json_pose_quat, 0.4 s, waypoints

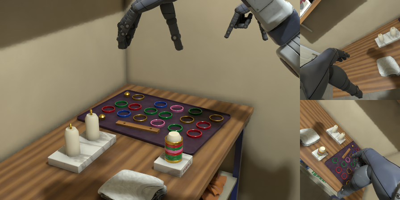R 317 -476 434, 0 0 -100, 100 0 0, 72, tips 15 -12 123, 15 105 124, 6 43 75, -10 40 66, -21 39 60. L 508 -40 510, 0 0 -100, -100 0 0, 96, tips 15 12 123, 21 -106 124, 4 -106 125, -13 -107 122, -28 -104 102. Base. Camera 306 728 721, 24 -89 -40, -97 -26 -1
{"right": {"position": [0.317, -0.476, 0.434], "rotation": [0.000, -0.707, -0.707, -0.002], "gripper": 0.072, "thumb": [0.015, -0.012, 0.123], "index": [0.015, 0.105, 0.124], "middle": [0.006, 0.043, 0.075], "ring": [-0.010, 0.040, 0.066], "little": [-0.021, 0.039, 0.060]}, "left": {"position": [0.508, -0.040, 0.510], "rotation": [0.002, -0.707, 0.707, 0.001], "gripper": 0.096, "thumb": [0.015, 0.012, 0.123], "index": [0.021, -0.106, 0.124], "middle": [0.004, -0.106, 0.125], "ring": [-0.013, -0.107, 0.122], "little": [-0.028, -0.104, 0.102]}, "base": [0.000, 0.000, 0.000]}

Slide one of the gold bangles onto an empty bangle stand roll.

{"right": {"position": [0.327, -0.474, 0.432], "rotation": [0.003, -0.707, -0.707, 0.002], "index": [0.016, 0.106, 0.124], "middle": [0.006, 0.043, 0.074], "ring": [-0.010, 0.040, 0.067]}, "left": {"position": [0.518, -0.038, 0.506], "rotation": [-0.002, -0.707, 0.707, 0.003]}, "base": [0.045, 0.007, 0.081]}
